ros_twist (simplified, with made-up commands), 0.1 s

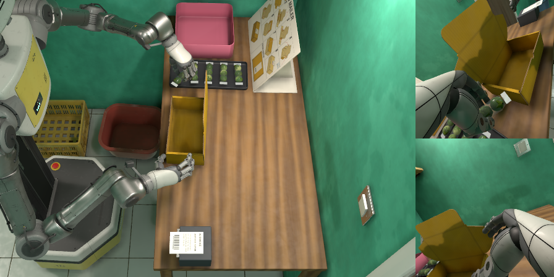R 578 -112 986, 20 88 -43, 98 -13 18, 79, tips 11 3 134, 25 98 136, 7 98 136, -12 99 131. L 568 298 925, 6 0 -100, -80 60 -5, 26, tips 15 -29 134, 25 -71 135, 6 -71 135, -11 -70 131. Base. Camera 668 -899 2418, 1 52 -85, 100 4 4

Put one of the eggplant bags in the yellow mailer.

right_twist: {linear: {x: 0.007, y: 0.007, z: 0.005}, angular: {x: 0.35, y: 0.30, z: -0.49}}
right_gripper: {position: 0.079}
right_thumb: {thumb_x: 0.000, thumb_y: 0.000, thumb_z: 0.000}
right_index: {index_x: 0.000, index_y: 0.000, index_z: 0.000}
right_middle: {middle_x: 0.000, middle_y: 0.000, middle_z: 0.000}
right_ring: {ring_x: 0.000, ring_y: 0.000, ring_z: 0.000}
left_twist: {linear: {x: 0.023, y: -0.120, z: -0.007}, angular: {x: 0.08, y: 0.02, z: -0.69}}
left_gripper: {position: 0.011}
left_thumb: {thumb_x: 0.000, thumb_y: 0.000, thumb_z: 0.000}
left_index: {index_x: 0.000, index_y: 0.000, index_z: 0.000}
left_middle: {middle_x: 0.000, middle_y: 0.000, middle_z: 0.000}
left_ring: {ring_x: 0.000, ring_y: 0.000, ring_z: 0.000}
cmd_vel: {linear: {x: 0.000, y: 0.000}, angular: {z: 0.00}}
